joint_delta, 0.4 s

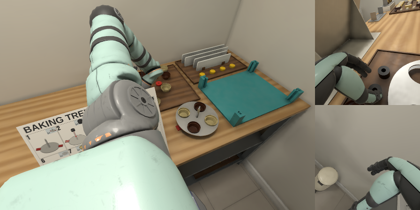R joints 6 90 26 92 -121 99 153, 401 -541 384, 0 0 -100, 100 0 0, 81, tips 13 -10 103, 18 89 104, 3 90 105. L joints 46 101 -103 93 -94 92 18, 84 584 64, -36 33 -87, 67 75 0, 41, tips 13 -12 104, 17 -66 105, 3 -66 106. Torso joints 362. Base. Head 67 48. Camera 35 73 611, 24 61 -75, 92 -39 -3

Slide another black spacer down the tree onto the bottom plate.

L495492500494504493502501t500500500i500500500m500500500
